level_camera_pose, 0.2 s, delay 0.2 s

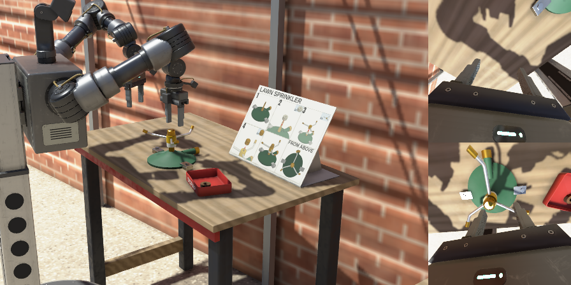R -147 613 2091, 0 100 0, 69 0 -73, 58. L -327 602 2341, 0 100 0, -41 0 -91, 81. Base. Camera 1619, 0 32 95, 100 0 0
R463653773500600500569500427058 L418651835500600500459500409081 B500500500

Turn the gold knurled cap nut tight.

R480650750500600500569500427076 L419651835500600500459500409081
